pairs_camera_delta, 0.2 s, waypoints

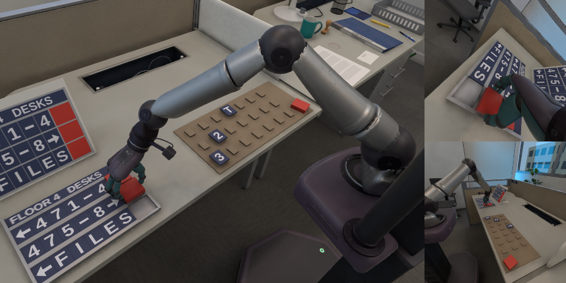R -236 131 891, -6 66 75, -74 47 -48, 57, tips 16 9 124, 24 82 125, 6 82 125, -10 43 56, -22 42 51. Base. Camera 794, 10 -69 -72

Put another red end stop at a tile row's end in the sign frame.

position x=-2 y=+3 z=+3 rotation rx=+1.0 ry=+0.6 rz=-0.5 grip=-15 thumb thumb_x=+1 thumb_y=+22 thumb_z=-3 index index_x=-1 index_y=-11 index_z=-1 middle middle_x=+0 middle_y=-9 middle_z=-2 ring ring_x=+0 ring_y=+0 ring_z=+0 little little_x=+1 little_y=+0 little_z=+1 | base forward=+0 left=+0 turn_left=+0.0
